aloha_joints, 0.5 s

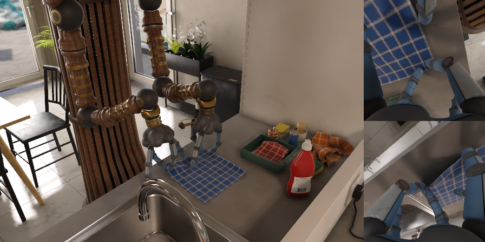R joints -11 -2 10 124 -2 -104 -7, 568 -251 941, 31 -3 -95, 95 11 30, 0, tips 0 -9 176, 116 0 177, -1 10 176, -116 0 177. L joints -40 23 16 91 -7 -114 35, 617 -45 929, 0 0 -100, -98 -21 0, 16, tips 0 17 179, 146 0 158, 0 -18 179, -144 0 160. Torso joints 502. Base. Camera 1223 -991 1686, -54 69 -48, 80 60 -3
[-0.694, 0.410, 0.271, 1.589, -0.120, -1.982, 0.607, 0.08, 0.000, 0.017, 0.179, 0.146, 0.000, 0.158, 0.000, -0.018, 0.179, -0.144, 0.000, 0.160, -0.185, -0.037, 0.178, 2.156, -0.033, -1.807, -0.114, 0.00, 0.000, -0.009, 0.176, 0.116, 0.000, 0.177, -0.001, 0.010, 0.176, -0.116, 0.000, 0.177, 0.502, 0.000, 0.000, 0.000]

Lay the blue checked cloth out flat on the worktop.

[-0.694, 0.408, 0.272, 1.585, -0.119, -1.978, 0.607, 0.09, 0.000, 0.019, 0.180, 0.145, 0.000, 0.158, 0.001, -0.020, 0.180, -0.147, 0.000, 0.157, -0.185, -0.036, 0.178, 2.156, -0.033, -1.807, -0.114, 0.12, 0.000, -0.022, 0.179, 0.146, 0.000, 0.158, 0.000, 0.023, 0.180, -0.145, 0.000, 0.158, 0.502, 0.000, 0.000, 0.000]
